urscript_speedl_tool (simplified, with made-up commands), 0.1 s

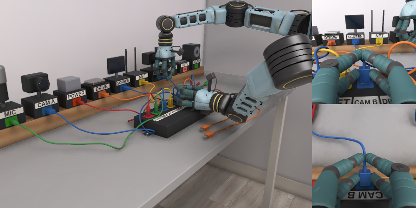R 42 294 1246, 2 100 0, -62 1 -78, 0, tips 19 -6 131, 19 9 131, -19 16 130, -19 -13 131. L 83 288 978, -77 -4 63, 63 4 78, 0, tips 19 2 130, 19 -7 131, -19 -13 130, -19 16 130. Base. Camera 369, 0 32 95, 100 0 0

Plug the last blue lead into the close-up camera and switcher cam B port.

right: speedl(in_tool([-0.025, -0.002, -0.003, 0.00, 0.00, 0.00]), a=5)
right: rq_move(255)
right: set_thumb([0.000, 0.000, 0.000])
right: set_index([0.000, 0.000, 0.000])
right: set_middle([0.000, 0.000, 0.000])
right: set_ring([0.000, 0.000, 0.000])
left: speedl(in_tool([-0.017, 0.001, -0.003, 0.00, 0.00, 0.00]), a=5)
left: rq_move(255)
left: set_thumb([0.000, 0.000, 0.000])
left: set_index([0.000, 0.000, 0.000])
left: set_middle([0.000, 0.000, 0.000])
left: set_ring([0.000, 0.000, 0.000])
set_base([0.000, 0.000, 0.00])
